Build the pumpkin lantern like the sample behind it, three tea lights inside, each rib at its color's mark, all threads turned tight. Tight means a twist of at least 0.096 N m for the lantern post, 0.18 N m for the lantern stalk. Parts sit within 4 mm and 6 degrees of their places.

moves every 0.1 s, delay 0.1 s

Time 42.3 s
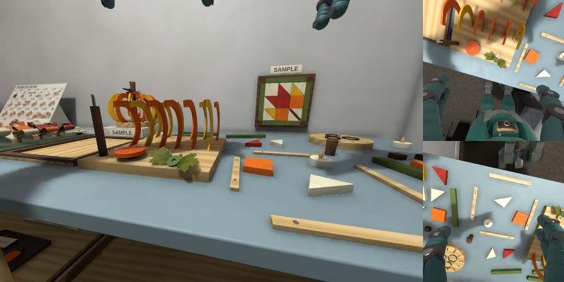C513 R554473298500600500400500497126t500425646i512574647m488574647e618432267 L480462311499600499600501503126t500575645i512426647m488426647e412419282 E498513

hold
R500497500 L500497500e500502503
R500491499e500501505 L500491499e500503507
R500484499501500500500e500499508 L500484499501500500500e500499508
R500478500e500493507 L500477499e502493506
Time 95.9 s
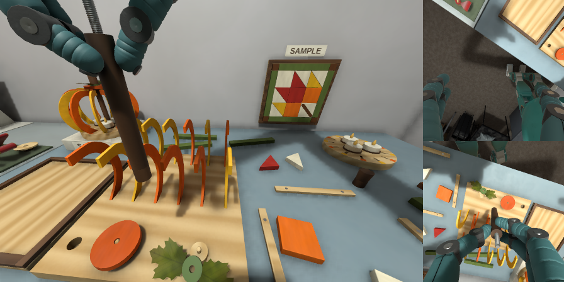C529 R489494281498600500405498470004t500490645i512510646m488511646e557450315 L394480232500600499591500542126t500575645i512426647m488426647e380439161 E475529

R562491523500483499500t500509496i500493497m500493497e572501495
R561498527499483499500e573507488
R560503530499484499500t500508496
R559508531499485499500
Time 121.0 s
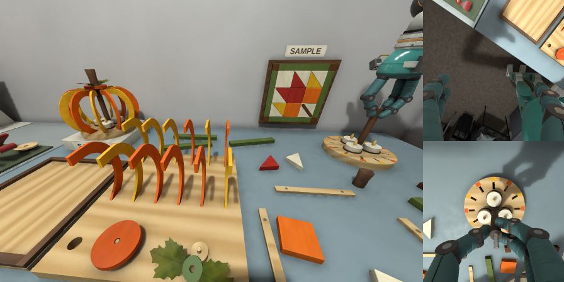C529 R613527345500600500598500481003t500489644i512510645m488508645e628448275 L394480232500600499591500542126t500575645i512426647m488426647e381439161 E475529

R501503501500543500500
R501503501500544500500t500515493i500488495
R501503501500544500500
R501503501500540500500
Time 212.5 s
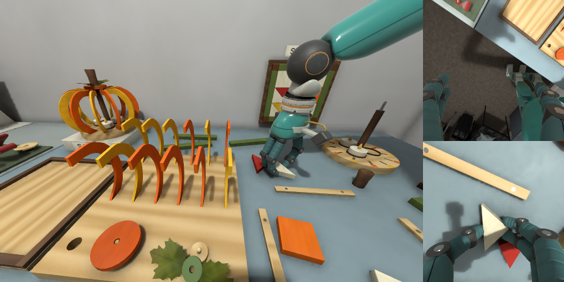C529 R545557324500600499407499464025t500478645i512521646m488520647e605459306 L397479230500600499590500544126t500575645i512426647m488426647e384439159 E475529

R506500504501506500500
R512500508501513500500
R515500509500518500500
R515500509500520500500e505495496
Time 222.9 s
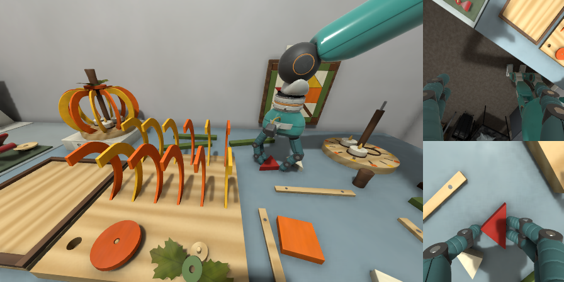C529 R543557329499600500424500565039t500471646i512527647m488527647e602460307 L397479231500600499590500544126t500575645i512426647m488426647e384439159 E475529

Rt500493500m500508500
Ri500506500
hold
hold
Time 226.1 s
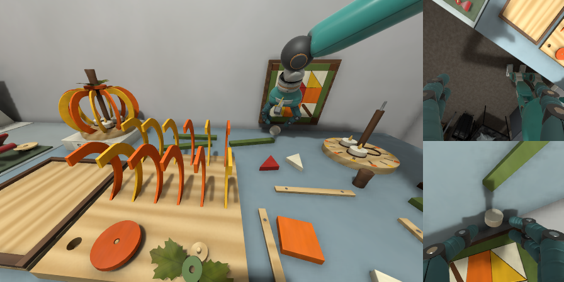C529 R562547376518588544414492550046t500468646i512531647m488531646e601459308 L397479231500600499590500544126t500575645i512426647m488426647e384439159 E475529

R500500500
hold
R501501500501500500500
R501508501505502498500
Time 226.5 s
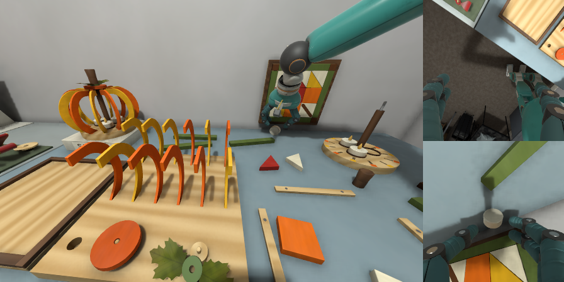C529 R563548375518587545415491552046t500468646i512531647m488531646e600460306 L394480232500600500591500542126t500575645i512426647m488426647e380439161 E475529

R500515502508504495500
R500516505506503496500
R502513507
R503511506
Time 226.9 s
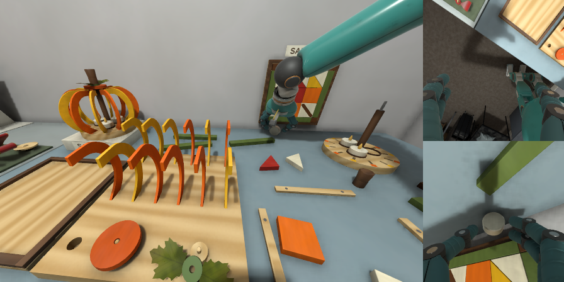C529 R563553378524583551415491553046t500468646i512531647m488531646e598464310 L397479231500600499590500544126t500575645i512426647m488426647e384439159 E475529

R503509505
R502505504
hold
R500501500
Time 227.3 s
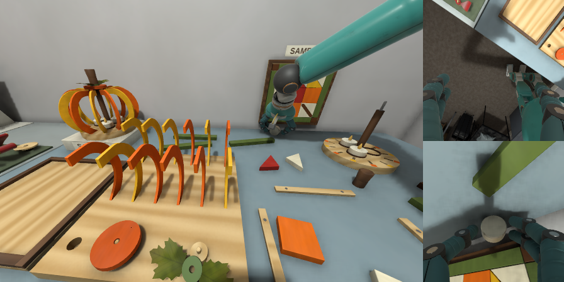C529 R564556380523583551415491553046t500468646i512531647m488531646e597466310 L397479231500600499590500544126t500575645i512426647m488426647e384439159 E475529

Re498497501
hold
hold
Rt500505500i500496500m500496500
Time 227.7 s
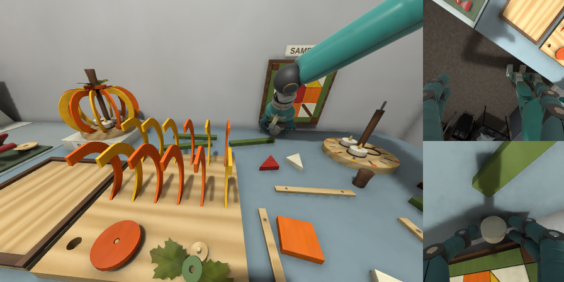C529 R564556380523583551415491553045t500468646i512531647m488531646e596465311 L397479231500600499590500544126t500575645i512426647m488426647e384439159 E475529

Ri500495500
Rt500505500i500495500m500496500
Rt500505500i500495500m500496500
Rt500505500i500495500m500496501
Rt500505500i500495500m500496501
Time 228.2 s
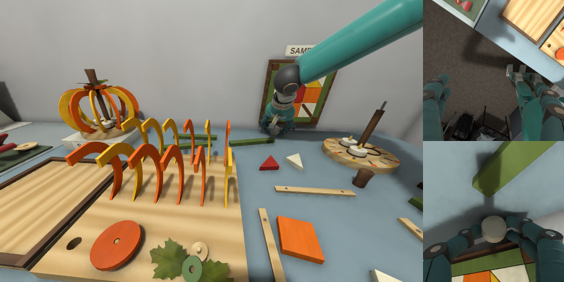C529 R564556380523583551415491553034t500474646i512526647m488526646e596465311 L397479231500600499590500544126t500575645i512426647m488426647e384439159 E475529

Rt500500499i500500499m500495500
Rt500504499i500497499m500498499
Rt500508497i500494498m500496498
Rt500512497i500492498m500494498
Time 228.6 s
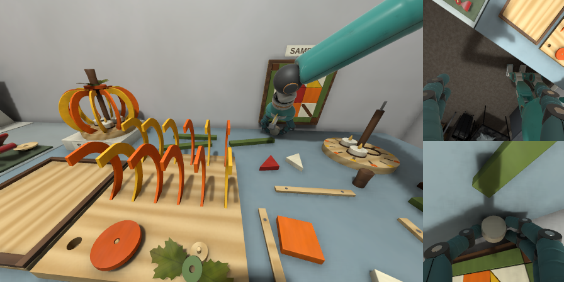C529 R564556378524583551416491554033t500475646i512525647m488524647e595465309 L394480232500600499591500542126t500575645i512426647m488426647e380439161 E475529

Rt500509498i500493499m500495499
Rt500508498
Ri500493498m500494498
Ri500492498
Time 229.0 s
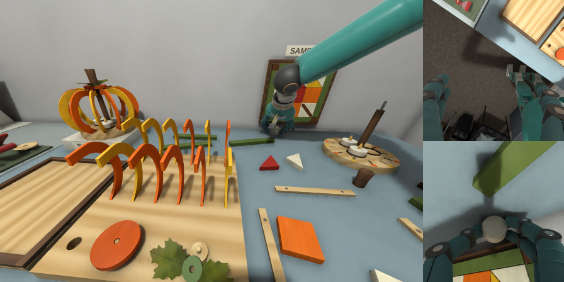C529 R564556380523583551415491553031t500476645i512525647m488525647e596465311 L397479230500600499590500544126t500575645i512426647m488426647e384439159 E475529

hold
Rt500508497
Rt500509497m500493498
R500498499
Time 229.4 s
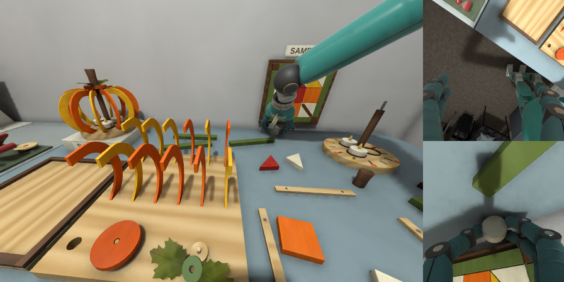C529 R564556380523583551415491553031t500476645i512525647m488524646e596465311 L397479231500600499590500544126t500575645i512426647m488426647e384439159 E475529

R500497498i500492498
R499496493
R499497489
R500498492t500510497i500491498
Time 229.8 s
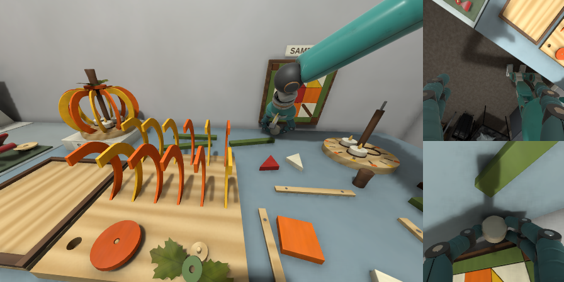C529 R564555378523583551415491553031t500476645i512525647m488524646e598464310 L397479231500600499590500544126t500575645i512426647m488426647e384439159 E475529

R500499498
Rm500492498
hold
R500500499t500511497
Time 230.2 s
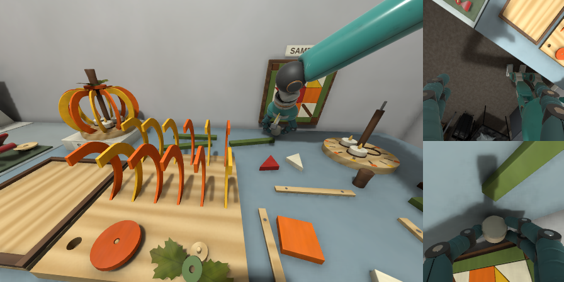C529 R564555375524583551416491554031t500476645i512525647m488524646e597464308 L394480232500600499591500542126t500575645i512426647m488426647e380439161 E475529

R504497491
R508495483
R510494479
R510495478
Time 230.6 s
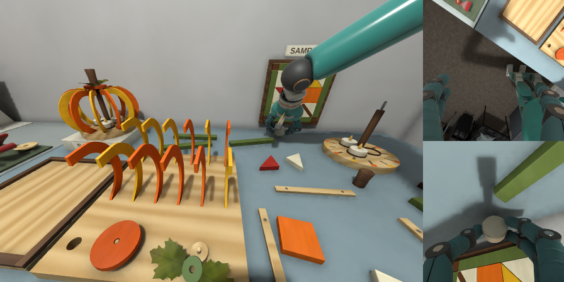C529 R567553370523583551415491553031t500477645i512525647m488524646e603461307 L397479230500600499590500544126t500575645i512426647m488426647e384439159 E475529

R511497478
R511500478
R511503478
R510505479
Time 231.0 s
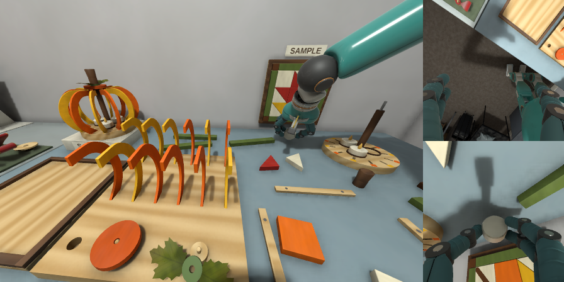C529 R571552361523583551415491553031t500477645i512525647m488524646e610460303 L397479231500600499590500544126t500575645i512426647m488426647e384439159 E475529

R508508483
R505510488
R502508493
hold
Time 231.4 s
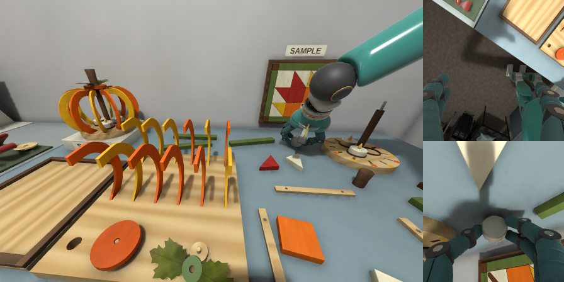C529 R573556353525582551416491554031t500477645i512525647m488524646e611461299 L394480232500600499591500542126t500575645i512426647m488426647e380439161 E475529

R500501500
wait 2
Rt500508498i500493498m500494499
Rt500503499i500497499m500498499
Rt500499500i500501500m500501500
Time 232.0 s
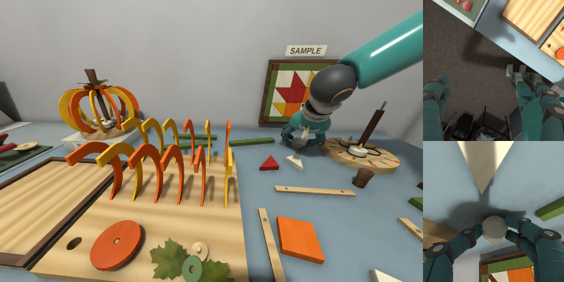C529 R573556353525583551416491554031t500476645i512525647m488524646e611461299 L394480232500600499591500542126t500575645i512426647m488426647e380439161 E475529

Rt500498500i500502500m500502500
Rt500497500i500503500m500503500
Rt500496500i500504500m500504500
Rt500492500i500506500m500507500
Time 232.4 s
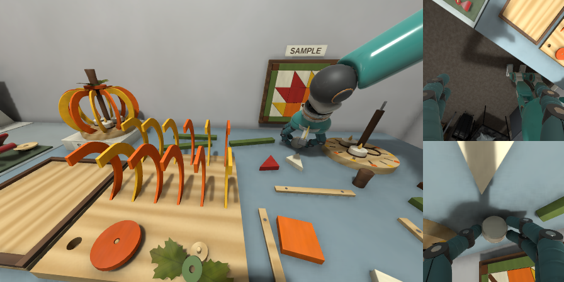C529 R573556353525583551416491554038t500473646i512528647m488527646e610461299 L394480232500600499591500542126t500575645i512426647m488426647e380439161 E475529

Rt500494500i500504500m500505500
Rm500503500
hold
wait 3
R501499501494502503500e500493499
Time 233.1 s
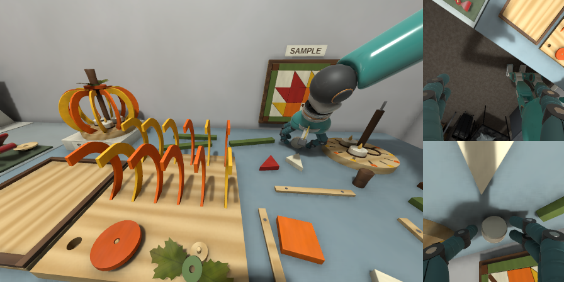C529 R574556355524583551415491553047t500467646i512532647m488532646e612461301 L397479231500600499590500544126t500575645i512426647m488426647e384439159 E475529

R502499502486503507500
R501498504483503510500
R501499503483504510500
R501498503484504510500
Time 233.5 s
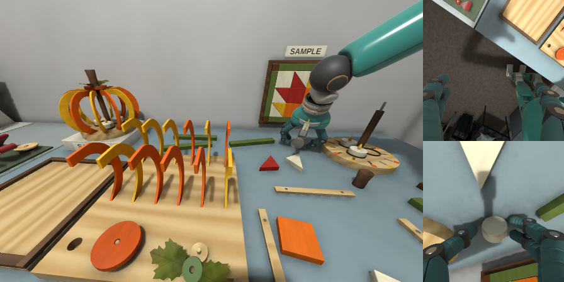C529 R575556355516593533419493559047t500467646i512532647m488532646e612458299 L396480233500600499591500542126t500575645i512426647m488426647e382439161 E475529

R501499503484504510500
R502499503484504510500
R502499502483503510500
R501500502483503510500
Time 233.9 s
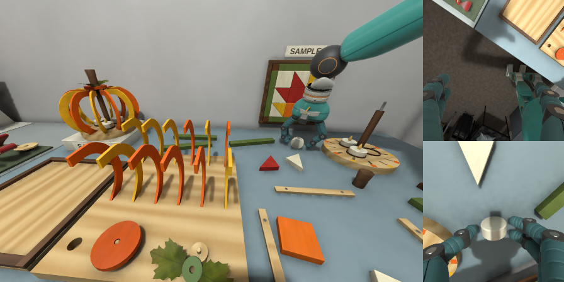C529 R572553356503600509423496564048t500467646i512532647m488532646e608456301 L393477232500600499590500543126t500575645i512426647m488426647e380436160 E475529

R500500502484503510500
R500500501490502506500
hold
hold
